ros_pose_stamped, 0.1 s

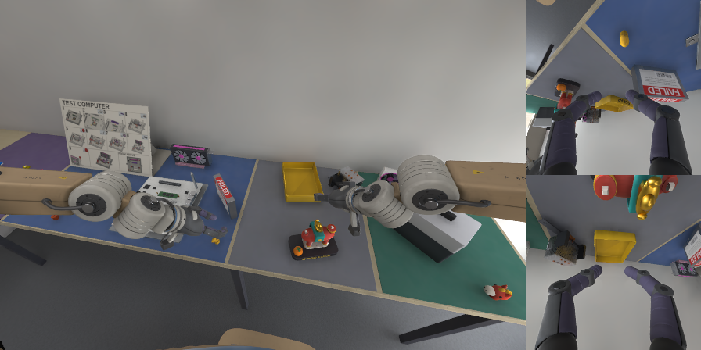R 512 -105 186, 65 24 -72, -30 95 5, 33, tips 0 -25 146, 0 25 147. L 388 204 138, 49 -36 -80, 59 81 0, 36, tips 0 27 146, 0 -25 146. Base. Camera 97 16 659, 69 13 -71, 18 -98 0
right_pose: {position: {x: 0.5123, y: -0.1048, z: 0.1858}, orientation: {x: -0.135, y: 0.919, z: 0.079, w: 0.363}}
right_gripper: {position: 0.0327}
right_thumb: {thumb_x: 0.0000, thumb_y: -0.0248, thumb_z: 0.1458}
right_index: {index_x: 0.0000, index_y: 0.0245, index_z: 0.1466}
left_pose: {position: {x: 0.3878, y: 0.2040, z: 0.1379}, orientation: {x: 0.293, y: 0.901, z: -0.100, w: 0.303}}
left_gripper: {position: 0.0356}
left_thumb: {thumb_x: 0.0000, thumb_y: 0.0268, thumb_z: 0.1460}
left_index: {index_x: 0.0000, index_y: -0.0254, index_z: 0.1461}
base: {forward: 0.0000, left: 0.0000, turn_left: 0.000}

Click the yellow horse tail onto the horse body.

right_pose: {position: {x: 0.5573, y: -0.1093, z: 0.1961}, orientation: {x: -0.133, y: 0.921, z: 0.080, w: 0.358}}
right_thumb: {thumb_x: 0.0000, thumb_y: -0.0245, thumb_z: 0.1458}
right_index: {index_x: 0.0000, index_y: 0.0254, index_z: 0.1466}
left_pose: {position: {x: 0.3768, y: 0.2203, z: 0.1156}, orientation: {x: 0.226, y: 0.917, z: -0.077, w: 0.319}}
left_gripper: {position: 0.0381}
left_thumb: {thumb_x: 0.0000, thumb_y: 0.0273, thumb_z: 0.1462}
left_index: {index_x: 0.0000, index_y: -0.0270, index_z: 0.1464}
